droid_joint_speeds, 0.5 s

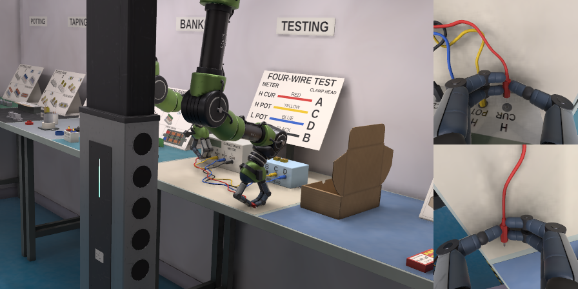R joints -5 -16 93 12 -111 21, 277 -184 -2, 5 -2 -100, 97 -25 5, 5, tips 0 -14 126, 12 8 129, -12 9 129. L joints 8 6 76 -32 -76 -97, 497 318 31, 1 -15 -99, 9 99 -14, 5, tips 0 13 127, 12 -9 130, -12 -9 130. Torso joints 821. Base. Camera -957 -1302 528, 68 71 -19, 73 -68 5

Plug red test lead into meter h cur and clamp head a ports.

[-0.19, -0.14, 0.43, -0.04, -0.03, -0.04, 1.00, 0.000, -0.006, 0.005, 0.000, 0.004, 0.002, 0.000, 0.003, 0.002, 0.00, -0.01, 0.01, 0.00, 0.00, 0.00, 1.00, 0.000, 0.000, 0.000, 0.000, 0.000, 0.000, 0.000, 0.000, 0.000, 0.000, 0.000, 0.000, 0.000]
